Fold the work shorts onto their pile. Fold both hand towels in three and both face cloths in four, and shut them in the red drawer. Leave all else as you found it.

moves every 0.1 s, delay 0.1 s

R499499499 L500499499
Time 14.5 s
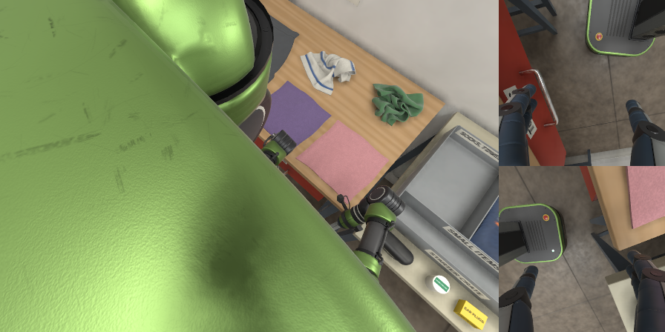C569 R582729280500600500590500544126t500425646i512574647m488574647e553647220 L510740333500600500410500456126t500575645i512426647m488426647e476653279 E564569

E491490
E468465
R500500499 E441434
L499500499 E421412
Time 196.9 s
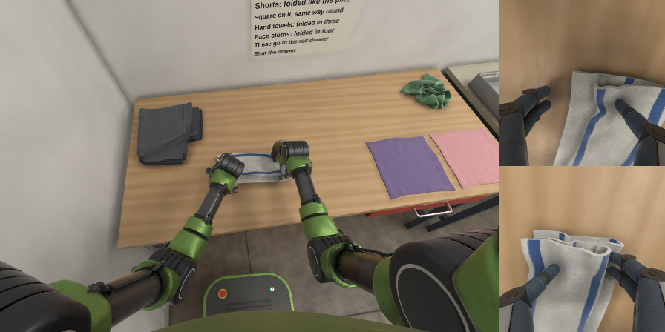C560 R529720373500600500534500406066t500460645i512543647m488543647e548653272 L478720359500600500477500597092t500557645i512448647m488447647e451653262 E495560

Ri500495500 Lt500497500
Ri500496500m500496500 Lt500497500
Ri500497500 Lt500497500
Rm500498500
hold
L500499499
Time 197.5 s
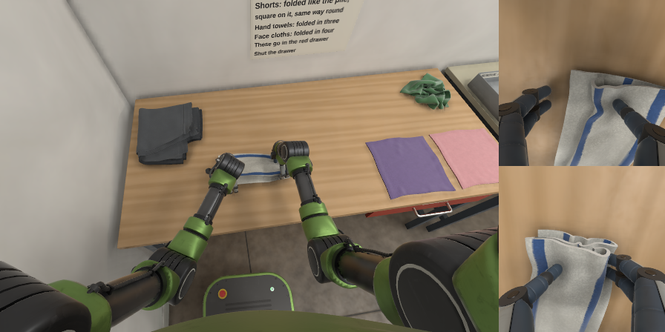C560 R529720373500600500534500406058t500463645i512538646m488537646e548653272 L478721359500600500477500597090t500554645i512448647m488447647e451653262 E495560

R500497498 L500496499t500498501
R500494497 L500493499
R500491496 L500491500
R500490497 L500491500
R500490497 L500491501t500501500
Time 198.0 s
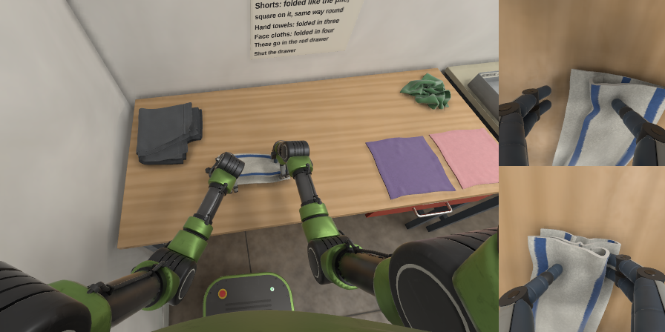C560 R529718373500600500534500406057t500463645i512537646m488537646e549653271 L478719359500600500477500597088t500552646i512448647m488447647e451653262 E495560

R500490497 L499491500t500496500i500505500m500505500
R500491497t500499500 L499491501t500489500i500512500m500512500
R500491497t500497500i500501500m500501500 L499491501i500512500m500512500
R500491497t500496500i500502500m500502500 L500491501t500489500i500512500m500512500
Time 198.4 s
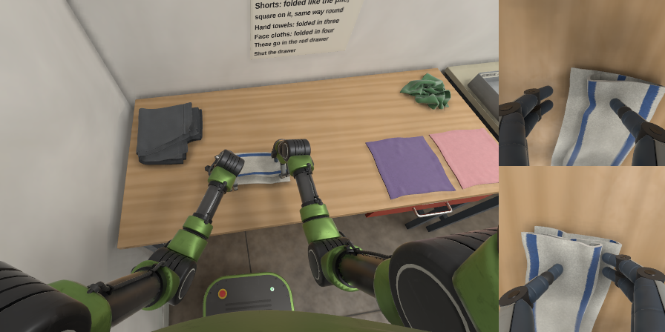C560 R529716372500600500534500406057t500463645i512537646m488537646e549654270 L478716360500600500477500597074t500546646i512455647m488455647e451653262 E495560

R500492497 L500491502t500496499i500503500m500503500
R500492498 L500492502t500487498i500510499m500510499
R500492498 L499492503t500496500i500503500m500503500
R500492498 L499492503t500488498i500511499m500511499
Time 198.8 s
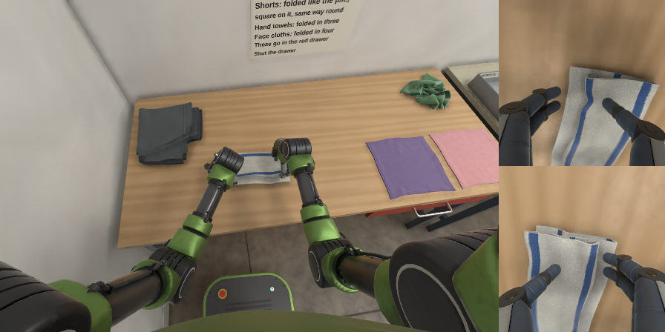C560 R529713371500600500534500406062t500460645i512539646m488539646e549654269 L478713361500600500477500597052t500534645i512465646m488465646e451653263 E495560

R500493498 L499492504t500504500i500498500m500498500
R500493498 L499493504
R500493498 L499494504t500507501
L499496502
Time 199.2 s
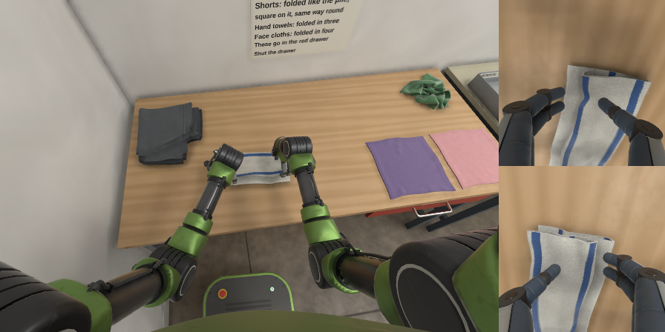C560 R530711371500600500534500406062t500460645i512539646m488539646e549654269 L478711362500600500477500597053t500535645i512465646m488465646e451652264 E495560

R500497499
hold
hold
hold
R499502498501501500500t500505500i500495500m500495500 L498501499t500495500i500505500m500505500
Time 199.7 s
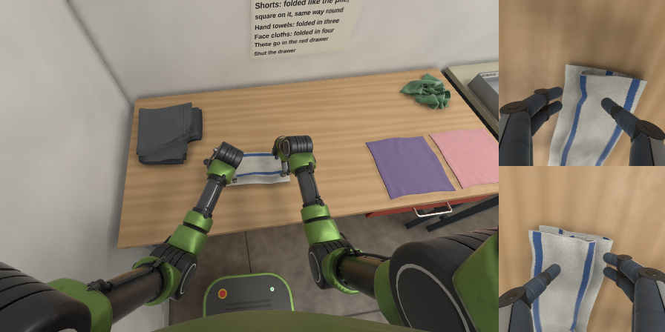C560 R530710371500600500534500406062t500460645i512539646m488539646e549654269 L478710363500600500477500597056t500537645i512464646m488464646e452652264 E495560

R498504496 L497504500500501500500
R498507495t500505500i500495500m500495500 L496506500500502500500t500495500
R498507496500501500500t500505500i500495500m500495500 L496506500500503500500t500497500
R499507496t500501500i500499500m500499500 L497506500t500490498i500507499m500507499
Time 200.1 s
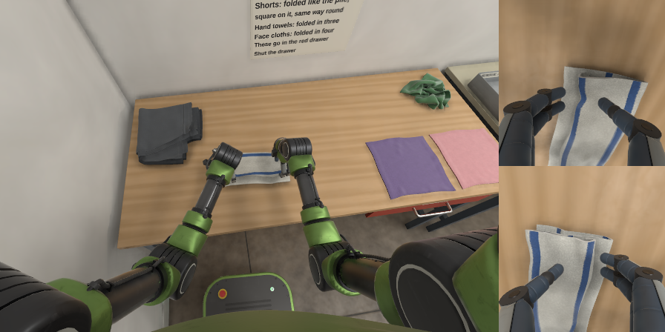C560 R529712370500600500533500406050t500466645i512533646m488533647e549654268 L477712363500600500478500598046t500532645i512469646m488469646e451652265 E495560

R499507497500501500500t500506499i500495499m500495499 L498507500500502500500t500497500i500502500m500502500
R499508497500501500500t500502500i500497500m500498500 L499507499500502500500t500502501
R499508498t500507499i500495499m500494499 L499507499i500498501m500498501
R499507498t500499501i500501501m500500501 L499507499
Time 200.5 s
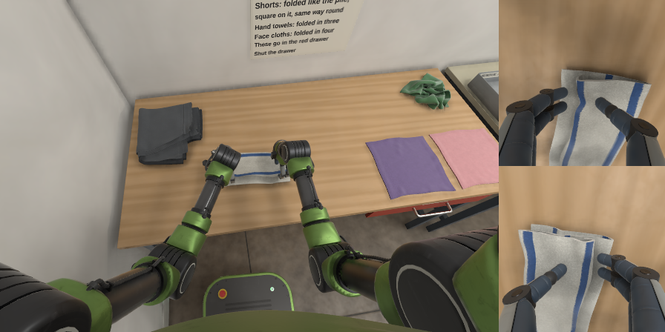C560 R529715369500600500532500405042t500470645i512529646m488529646e549654267 L476714363500600499481501598042t500530646i512471646m488471646e451652265 E495560

R500507499t500499501i500501501 L499507499501501500500t500501500
R500508499 L500508499
R500508499 L500508499
R500507499 L500508499500500500500
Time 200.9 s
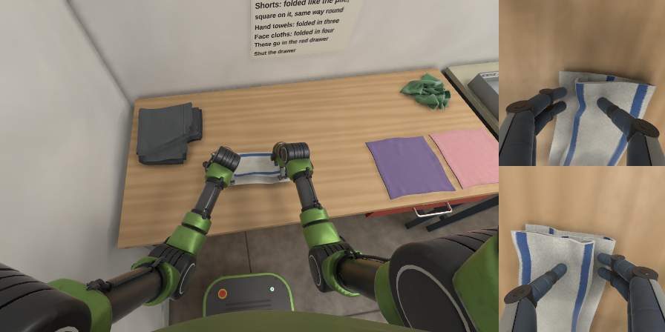C560 R529717369500600500532500405044t500469646i512531647m488530647e549654267 L476717363500600500481500598044t500531646i512470647m488470647e451652264 E495560

R500507499 L500507499
R500505499 L500505499
hold
hold
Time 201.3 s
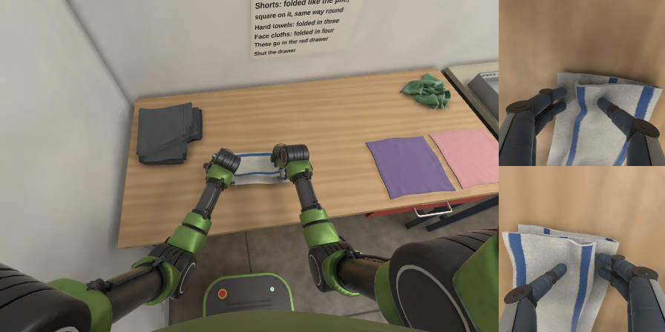C560 R529719369500600500532500405044t500469646i512531647m488530647e549654267 L476719363500600500481500598044t500531646i512470647m488470647e451652265 E495560

hold
Rt500503500i500496500m500497500 Lt500499500i500501500m500501500
Rt500507499i500494499m500494499 Lt500493498i500506499m500506499
Rt500514496i500489497m500488497 Lt500486496i500511497m500511497
Rt500516495i500487497m500487497 Lt500482495i500514497m500514497
Rm500490498 Lt500484495i500513497m500513497
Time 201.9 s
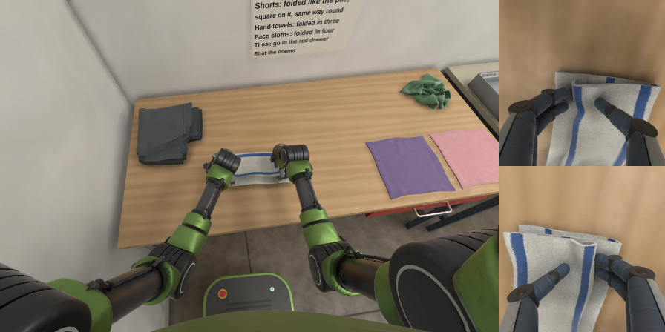C560 R529720369500600500532500405026t500479643i512522645m488522645e549654267 L476719363500600500481500598027t500521643i512478645m488478645e451652265 E495560

Rt500505499 Lt500490497i500509498
Rt500501501i500497500m500497500 Lt500497501i500505500m500505500
Rt500499502i500499501m500499501 Lt500501502i500501501m500501501
Rt500501501i500499500m500498500 Lt500501502i500501501m500501501
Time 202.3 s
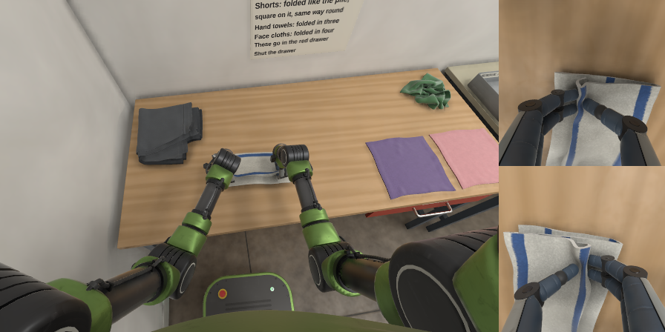C560 R529720369500600500532500405011t500486642i512515645m488514645e549654267 L476719363500600500481500598006t500511641i512488644m488488644e451652265 E495560

Rt500507498i500494499m500494499
Rt500510497i500492498m500492498 Lt500499500i500502500m500502500
Rt500515493i500487495m500487495 Lt500493497i500506498m500506498
Rt500515493i500487495m500488495 Lt500489496i500509497m500509497
Rt500515493i500487495m500487495 Lt500485493i500512495m500512495
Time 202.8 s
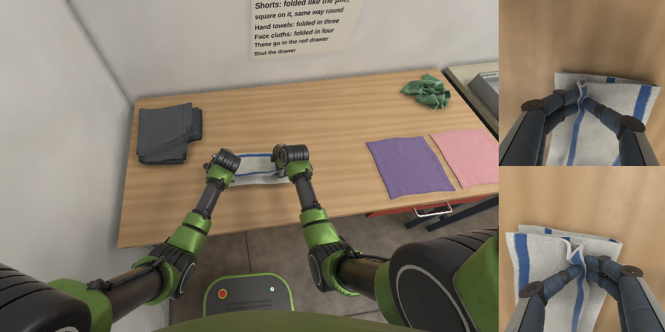C560 R529720369500600500532500405002t500491641i512510644m488510644e549654267 L476719363500600500481500598000t500508641i512490644m488491643e451652265 E495560

Lt500486493i500512495m500512495
Rt500515492i500487495 Lt500486493i500513495
Rt500516492m500487495
Lm500512495
Lt500485492
Ri500486494m500486494 Li500513494
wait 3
R499501499t500517491 L500501499
R498501506 L499502506
R497501517 L497502516
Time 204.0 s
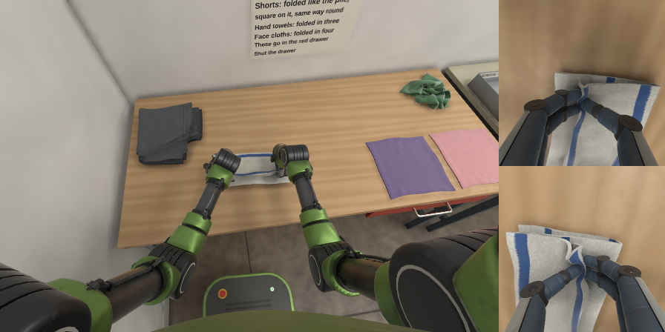C560 R529720369500600500532500405001t500491642i512510644m488509644e549654268 L476720363500600500481500598000t500507641i512492644m488492644e451652265 E495560

R495500528 L495502527
R495500534 L494502533
R494500536 L494502534
R494500536 L494501534
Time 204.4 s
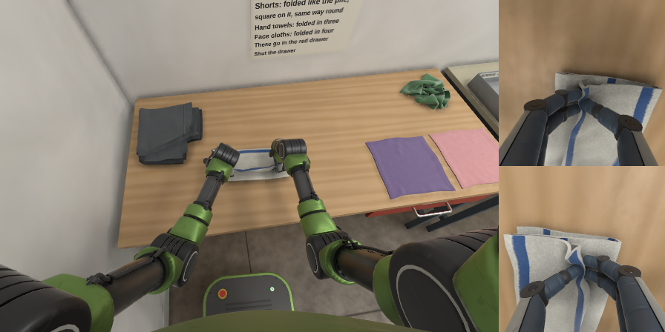C560 R527720378500600500532500405001t500491642i512510644m488509644e547651279 L475721372500600500481500598000t500506641i512492644m488492644e453648275 E495560

R494500535 L493500533
R494500535 L493500533
R494500536 L494500533
R494500536 L494500534
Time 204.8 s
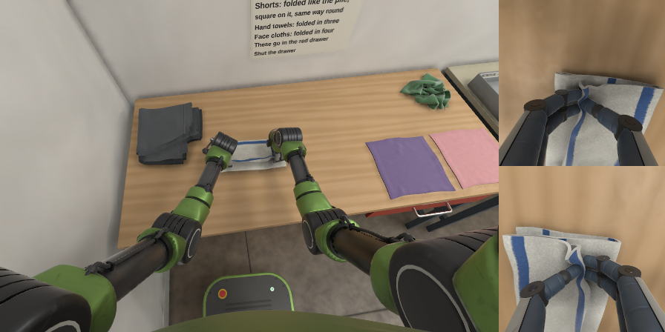C560 R526720389500600500532500405001t500491642i512510644m488509644e545647289 L473721382500600500481500598000t500506641i512492644m488492644e454644284 E495560

R495500530 L495500528
L497500517
R499499507
hold
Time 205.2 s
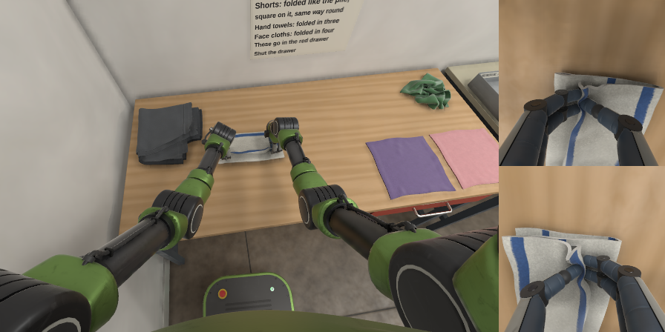C560 R524720399500600500532500405001t500492642i512510644m488509644e543640300 L471721392500600500481500598000t500506641i512492644m488492644e456636295 E495560

Lm500513495
hold
R500498499 L499498499
R500483501502500501500 L499483501502499500500
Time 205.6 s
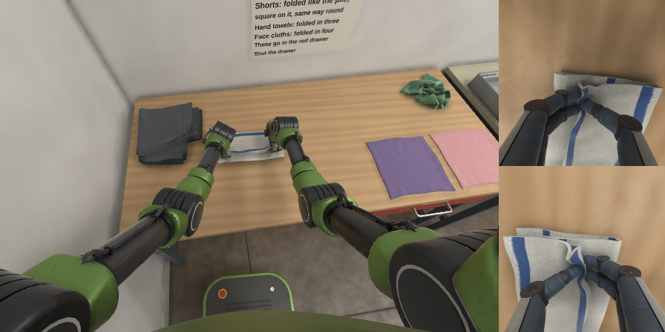C560 R524720400500600500532500405001t500491642i512510644m488509644e543640301 L471721392500600500481500598000t500506641i512492644m488493644e455636295 E495560

R500467502504499501500 L499466501504499501500
R499454503506499501500 L499453501506499501500
R499449502506498501500 L499448500506499501500
R500448501507498501500 L499447499506498501500
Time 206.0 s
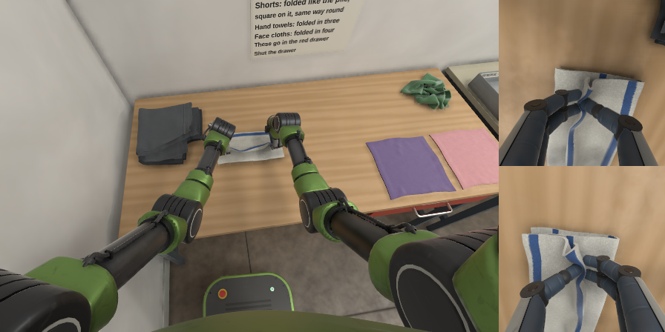C560 R524710400499600505533505406001t500491642i512510644m488509644e544643295 L471710393499600505480495598000t500507641i512492644m488493644e454641289 E495560

R500449500506498501500 L500447500506498501500i500513494
R501449499506499500500 L500449499507498501500
R501449498506499500500 L500448498507499501500
R501445495508499501500 L500446495507499501500
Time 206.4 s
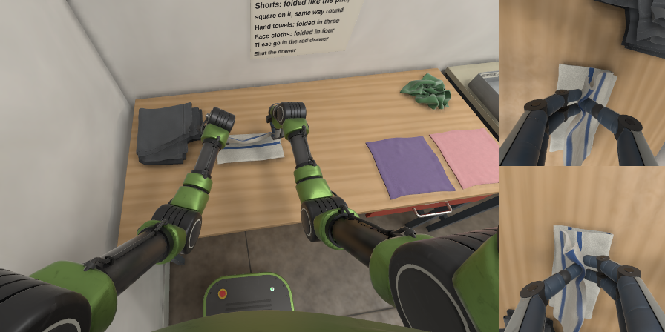C560 R524693401498599512534512407001t500491642i512509644m488509644e545645292 L471693393498599512478487597000t500507641i512492644m488493644e454643285 E495560

R501441492508498501500 L501442491508499501500t500484492
R502439486509498501500 L501439487509498501500
R502439483509498501500 L502439482509498501500
R503444479509499501500 L502443479509498501500i500514494m500513494
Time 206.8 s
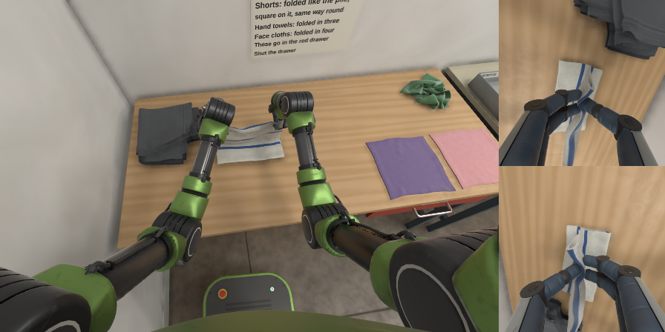C560 R524673399497597522536522409001t500491642i512509644m488508644e546647288 L471673391497598522477478595000t500506642i512492644m488493644e454645281 E495560

R503451476508499501500 L503451476508499501500
R504464474508499501500 L503464474507499501500
R504477472507499501500 L504477472506499501500
R505490467 L505490467504499501500
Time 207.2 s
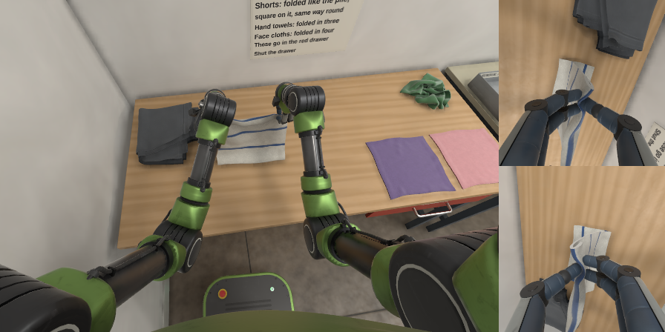C560 R526658392495595532537531412001t500491642i512509644m488508644e547650281 L472658383495595531476469592000t500507642i512492644m488493644e454648275 E495560

R505499462 L505499462
R506506455 L506506455501500500500
R507510449 L507510450
R507513445 L508514445
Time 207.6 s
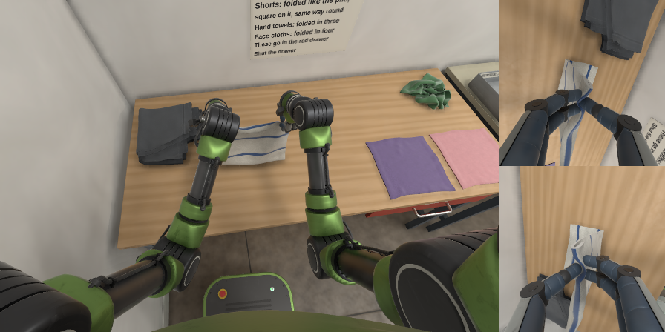C560 R528658379495594534537534413001t500491642i512509644m488508644e549654267 L474658371495594534476466591000t500507642i512492644m488493644e452652263 E495560

R508515443 L508515443
R507517445 L508517445
R507519447 L507519448
R506521452498500499500 L507521452498500500500
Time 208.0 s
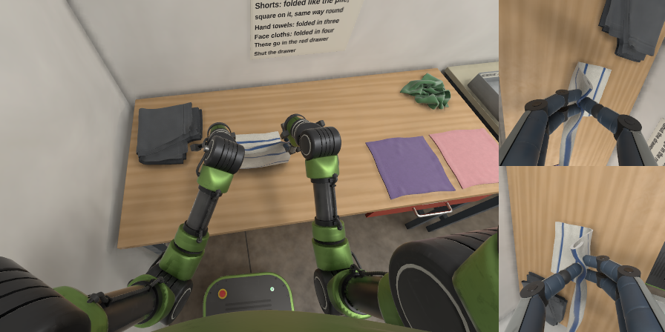C560 R530663361495594534537534413001t500491642i512509644m488508644e552656248 L477663353495594534476466591000t500507642i512492644m488493644e447656248 E495560

R506523456496500499500 L506523456496500500500
R506527460495500499500 L505527460495500499500
R506531462494500499500 L505531462494500499500
R505535463494500499500 L505535463494500499500
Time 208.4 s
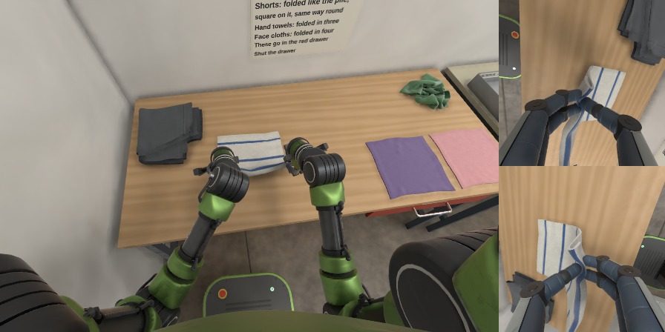C560 R532671347495595531537530412001t500491642i512509644m488508644e555655233 L479671339495595531475469592000t500507642i512492644m488493644e441656238 E495560

R505538464494500499500 L505538464493500499500
R504540465494500499500 L505540465493500499500
R505542467494500499500 L504542467494500499500
R504543468494500499500 L504543468494500499500
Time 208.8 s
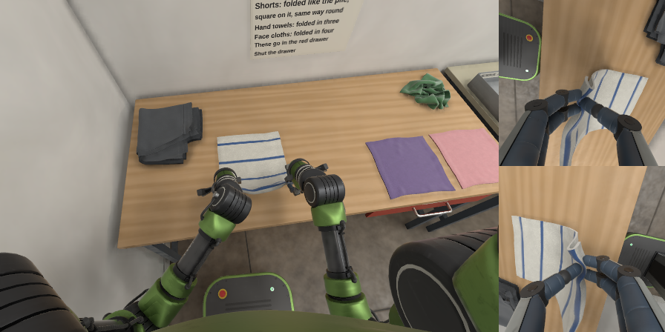C560 R534684335497597524538523410001t500491642i512509644m488508644e557652221 L481684327496597523475476594000t500507642i512492644m488493644e435656231 E495560

R504543469493500499500 L504543469494500499500
R504543471493500499500 L504543471492500498500
R504542472492500499500 L504543472491500498500
R504543474491500499500 L504543474490500498500
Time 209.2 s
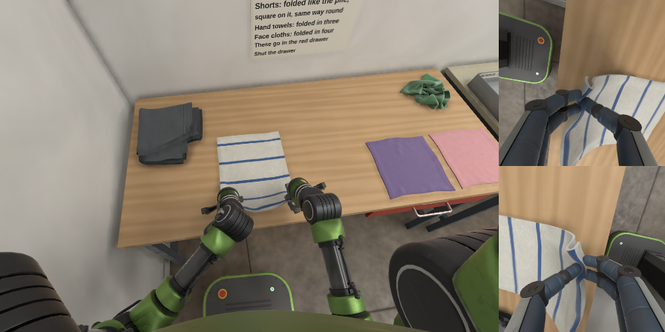C560 R536699325498599516538516409001t500491642i512509644m488508644e558649214 L482699317497599516475484595000t500506642i512492644m488493644e431655227 E495560

R504544475490500499500 L503544475490500499500
R503546476490500499500 L503545476490500498500t500484491
R503544478490500498500 L503543478491500498500
R502531485 L502531485493500499500
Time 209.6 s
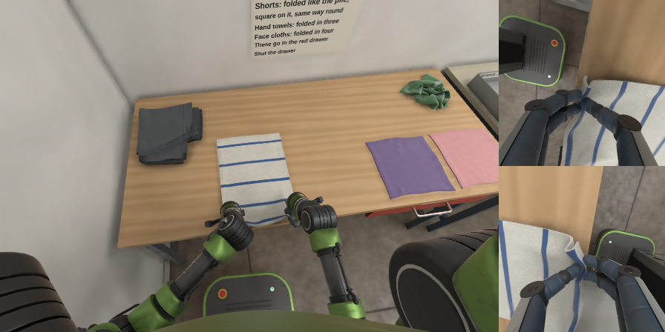C560 R537714316499600505538505408000t500491642i512509644m488508644e558649213 L484714308499600505475495597000t500506642i512492644m488493644e429654226 E495560

R501516492i500486494
R500505497499500500500 L500505497
hold
hold
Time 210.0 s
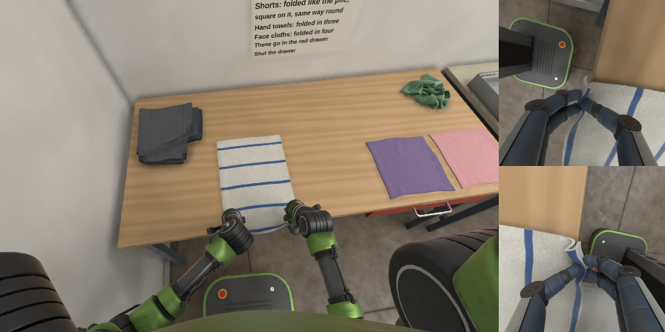C560 R537720313500600500538500408000t500491642i512510644m488508644e558649213 L484720305499600500475500597000t500506642i512492644m488493644e429654227 E495560

hold
Rt500514493i500489495m500489495 Lt500487493i500511495m500511495
Rt500501499i500500499m500501499 Lt500501499i500499499m500498499
Rt500485503i500513502m500515502 Lt500517503i500485502m500485502
Rt500480503i500518502m500519502 Lt500522504i500481502m500480502
Rt500481503i500517502m500517502 Lt500520503i500482502m500482502
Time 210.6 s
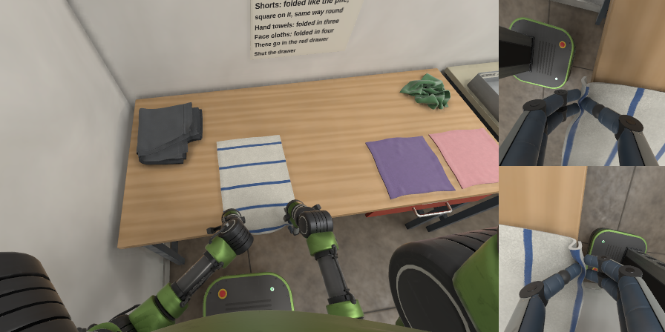C560 R537720313500600500538500408015t500484644i512516645m488516645e558649213 L484720305499600500475500597013t500515643i512485645m488485645e429654227 E495560

Rt500491501i500509501m500509501 Lt500510501i500491501m500490501
Ri500503500m500503500 Lm500497500
hold
hold
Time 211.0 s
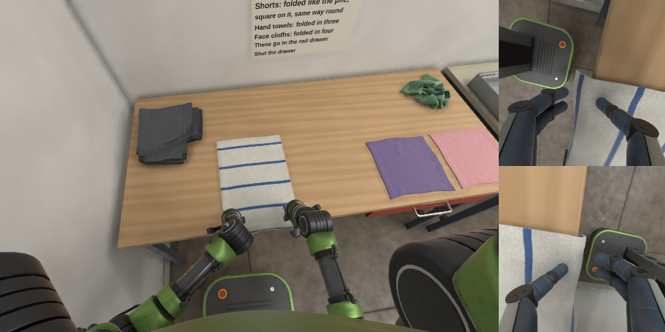C560 R537720313500600500538500408040t500471645i512528647m488528647e558649213 L484720305499600500475500597040t500529645i512472647m488472646e429654227 E495560

L500499500
R500499500
R500498500 L500498500
hold
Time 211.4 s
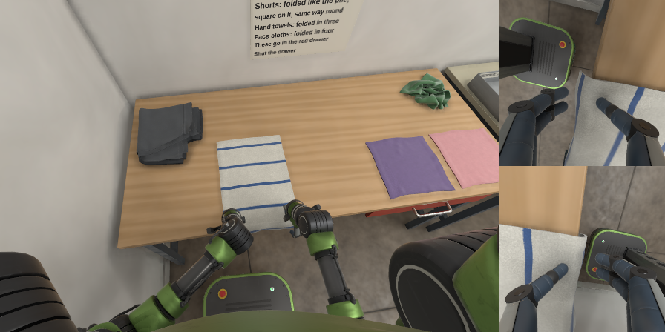C560 R537720313500600500538500408040t500471645i512528647m488528646e558649213 L484720305499600500475500597040t500529645i512472647m488472646e429654227 E495560

R500497499 L500497499
R500496499 L500496499
R500494499 L500494499
R500491499t500498500i500502500m500502500 L500492499t500502500i500498500m500498500
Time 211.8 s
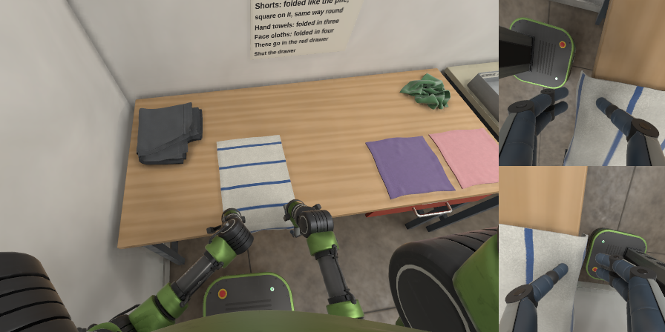C560 R537719313500600500538500408040t500471645i512528647m488528646e558649213 L484719305499600500475500597040t500529645i512472647m488472646e429654227 E495560

R500488499 L500489500
R500482500 L499482500
R501472502 L498472501
R501464503 L496464502
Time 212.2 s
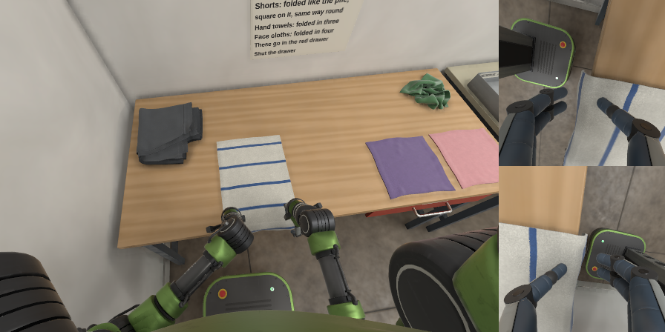C560 R537715313500600500538500408043t500469645i512530647m488530646e558648212 L484714305500600500475500597044t500531645i512471647m488471646e429654226 E495560

R502460504501499500500 L495460503501499500500
R502461505502498500500 L492461504503496499500
R503464506505496500500 L489464504505493499500
R505466508507494500500 L483467506507490499500
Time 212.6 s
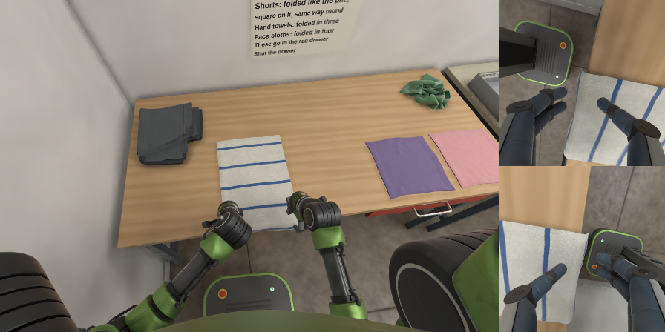C560 R538702315500600502539502408044t500469645i512530647m488530646e557648212 L482702307500600502472498596044t500531645i512470647m488471646e429654225 E495560

R507468509508493500500 L476469509508489500500
R508469512508493500500 L469470511509489499500
R510471514508493499500 L463471514509489499500
R511472517509492499500 L458472516509488499500
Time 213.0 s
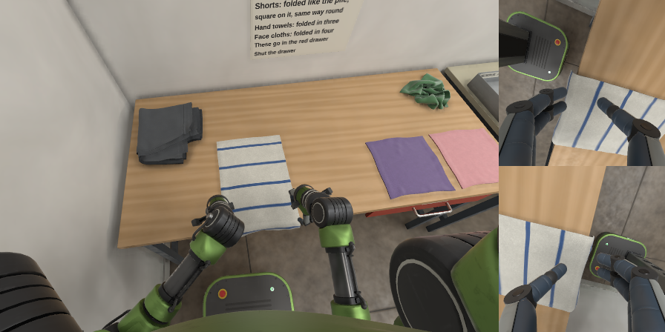C560 R540691319499599511546510412044t500469645i512530647m488530646e554648212 L474691310501599511461490591044t500531645i512470647m488471646e427653221 E495560

R513473518509492499500 L453473518509488500500
R514474520509493500500 L448475519509488500500
R515475522508493500500 L443477521509488500500
R513481519507494500500 L451481518507490500500
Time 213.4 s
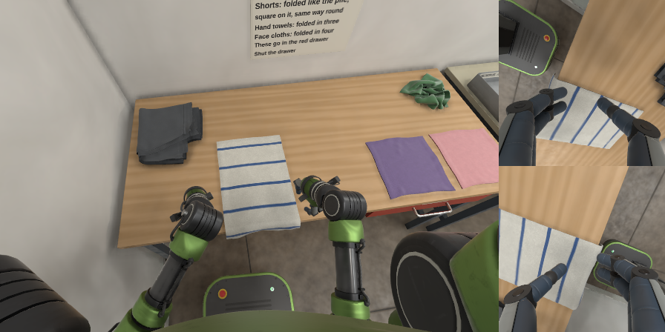C560 R545682325498598521554519418044t500469645i512530647m488530646e549650216 L458682316500598521448482584044t500531645i512470647m488471646e431652215 E495560

R509488512 L468488511
R504495505
hold
hold
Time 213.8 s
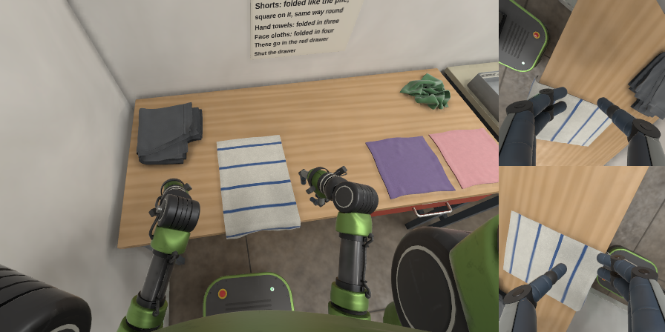C560 R547678330497597526557522421044t500469645i512530647m488530646e548651219 L448678320499597525443478579044t500531645i512470647m488471646e434652213 E495560

hold
L500500500
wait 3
R500501499
hold
hold
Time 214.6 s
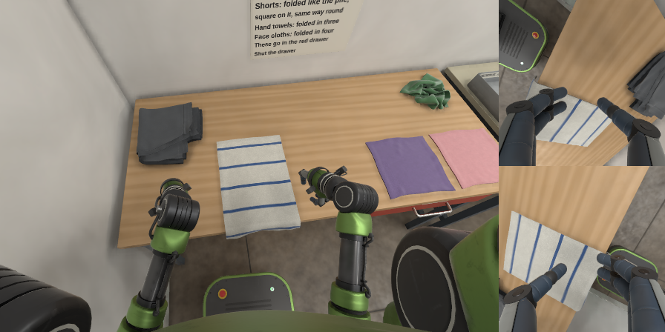C560 R547678330498597526557522421044t500469645i512530647m488530646e548651219 L448678321498597526443478579044t500531645i512470647m488471646e434652213 E495560

hold
hold
B501497500
B502493500
B503488501
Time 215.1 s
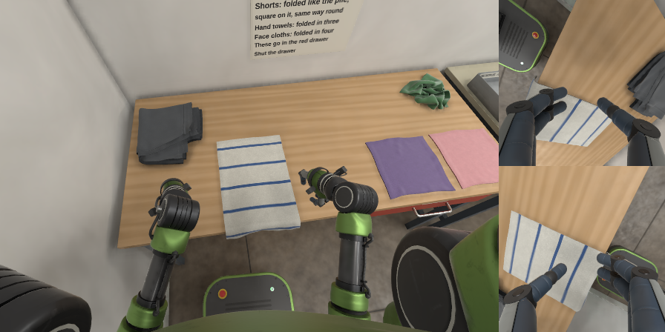C560 R548678330498597526557522421044t500469645i512530647m488530646e549651219 L448678321498597526443478579044t500531645i512470647m488471646e435652214 E495560

B505483501
B507477501
R503500501 B508473501
R502500501 B509468502
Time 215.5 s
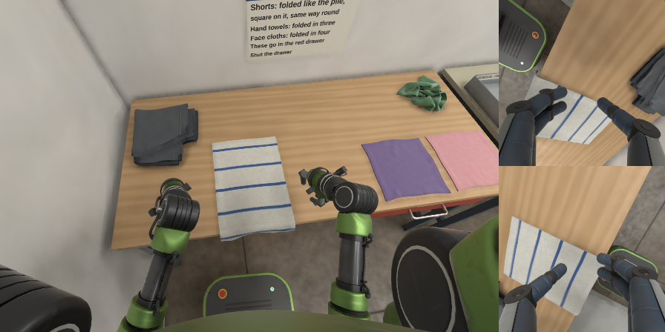C560 R548678330498597526557522421044t500469645i512530647m488530646e550651220 L448678321498597526443478579044t500531645i512470647m488471646e436652214 E495560

B510464502
B511459502
B513455502
B514451502
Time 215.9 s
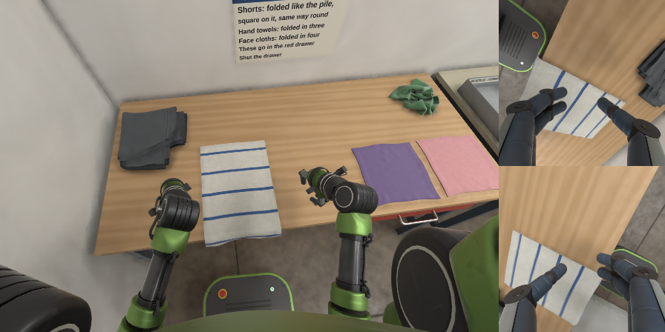C560 R548678330498597526557522421044t500469645i512530647m488530646e551651220 L448678321498597526443478579044t500531645i512470647m488471646e437652215 E495560

B515448502
B516445503
B517441503
B518438503
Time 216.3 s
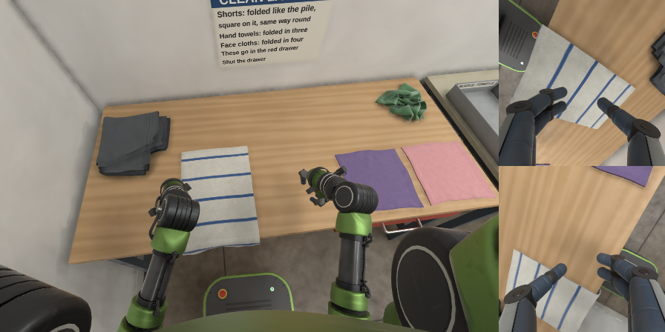C560 R547678330498597526557522421044t500469645i512530647m488530646e552651220 L448678321498597526443478579044t500531645i512470647m488471646e437652215 E495560

B519436503
B519434503
B519432503
B520430503
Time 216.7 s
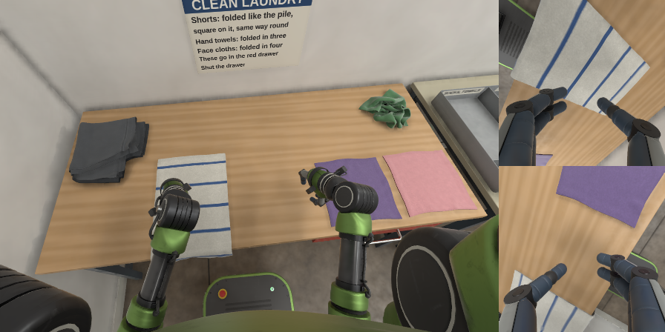C560 R547678330498597526557522421044t500469645i512530647m488530646e552651220 L448678320498597526443478579044t500531645i512470647m488471646e438652215 E495560

B521429503
B521429504
B520429504
B520428503
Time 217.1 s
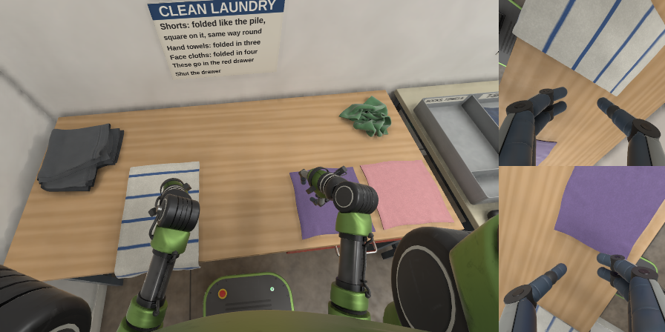C560 R547679330497597526557522421044t500469645i512530647m488530646e552651220 L447678321498597526443478579044t500531645i512470647m488471646e437652215 E495560

B521428503
B521429503
B520430503
B520431503
